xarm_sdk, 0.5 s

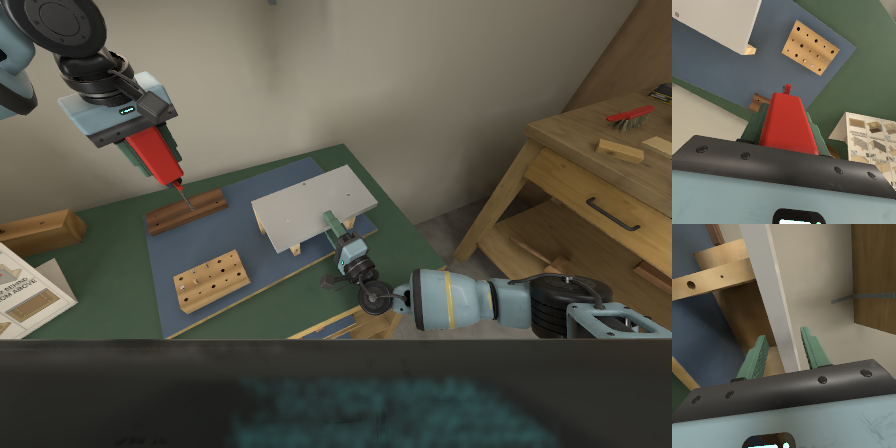R 493 19 116, 84 51 18, -15 -10 98, 46. L 452 299 327, 14 9 -99, -72 69 -4, 42. Base. Head 0 50. Camera 97 0 583, 64 0 -77, 0 -100 0
right.set_servo_cartesian([493.0, 19.1, 116.5, 79.5, 0.0, 121.6])
right.set_gripper_position(354)
left.set_servo_cartesian([451.7, 298.5, 326.5, -177.6, 9.4, -133.1])
left.set_gripper_position(323)
base.move(0.0, 0.0, 0.0)
head.move(-0.1, 50.0)

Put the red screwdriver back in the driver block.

right.set_servo_cartesian([540.2, 48.8, 127.2, 79.7, 0.0, 121.5])
left.set_servo_cartesian([451.1, 297.8, 327.1, -177.2, 9.1, -133.1])
left.set_gripper_position(247)
base.move(-0.2, 0.0, 0.0)
